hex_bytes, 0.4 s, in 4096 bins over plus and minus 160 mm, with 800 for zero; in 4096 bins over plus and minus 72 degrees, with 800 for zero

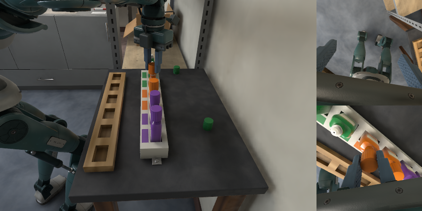R -10 279 572, 0 100 0, 82 0 -57, 26. L -421 -19 1006, 0 100 0, 83 0 -56, 110. Base. Camera 420, 2 60 80, 100 -3 0

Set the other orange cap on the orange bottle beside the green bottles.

8007FF8AA800800800D54800800800800800800000800800800
